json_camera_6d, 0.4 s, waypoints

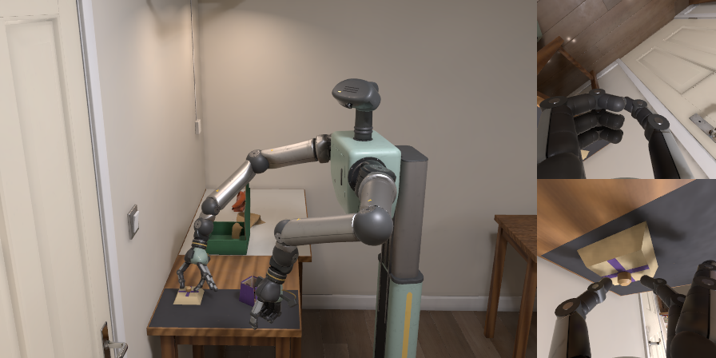R -300 407 2065, -20 95 -23, 93 11 -36, 40, tips 0 -30 145, 23 100 132, 0 28 146, -23 102 129. L -37 434 1628, -38 92 11, -54 -12 -83, 0, tips 0 0 145, 23 -11 108, 0 -11 108, -23 -11 108. Base. Camera 1073, 0 -95 -31
{"right": {"position": [-0.300, 0.407, 2.065], "rotation": [0.316, 0.281, 0.906, 0.927, 0.111, -0.358], "gripper": 0.040, "thumb": [0.000, -0.030, 0.145], "index": [0.023, 0.100, 0.132], "middle": [0.000, 0.028, 0.146], "ring": [-0.023, 0.102, 0.129]}, "left": {"position": [-0.037, 0.434, 1.628], "rotation": [0.752, 0.371, -0.545, -0.542, -0.123, -0.832], "gripper": 0.000, "thumb": [0.000, 0.000, 0.145], "index": [0.023, -0.011, 0.108], "middle": [0.000, -0.011, 0.108], "ring": [-0.023, -0.011, 0.108]}, "base": [0.000, 0.000, 0.000]}

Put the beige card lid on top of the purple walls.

{"right": {"position": [-0.303, 0.407, 2.065], "rotation": [0.322, 0.273, 0.907, 0.925, 0.112, -0.362], "gripper": 0.031, "thumb": [0.000, -0.025, 0.145], "index": [0.023, 0.104, 0.128], "middle": [0.000, 0.024, 0.146], "ring": [-0.023, 0.102, 0.129]}, "left": {"position": [-0.037, 0.434, 1.628], "rotation": [0.752, 0.371, -0.545, -0.542, -0.123, -0.831], "gripper": 0.000, "thumb": [0.000, 0.000, 0.145], "index": [0.023, -0.011, 0.109], "middle": [0.000, -0.012, 0.108], "ring": [-0.023, -0.011, 0.109]}, "base": [0.000, 0.000, 0.000]}
